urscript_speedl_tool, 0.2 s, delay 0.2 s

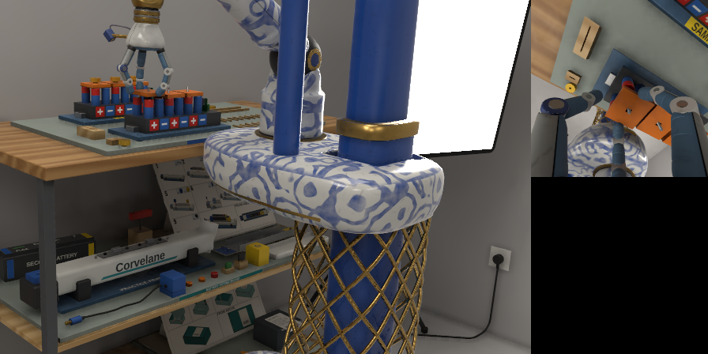R -274 202 1590, -3 100 -5, 67 6 74, 60, tips 0 -36 146, 36 18 146, -35 18 146. Base. Camera 1186, 1 24 97, 100 -5 0

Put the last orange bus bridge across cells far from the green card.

speedl(in_tool([0.000, 0.000, 0.000, 0.00, 0.00, 0.00]), a=5)
rq_move(173)
set_thumb([0.000, 0.000, 0.000])
set_index([0.000, 0.000, 0.000])
set_middle([0.000, 0.000, 0.000])
set_base([0.000, 0.000, 0.00])
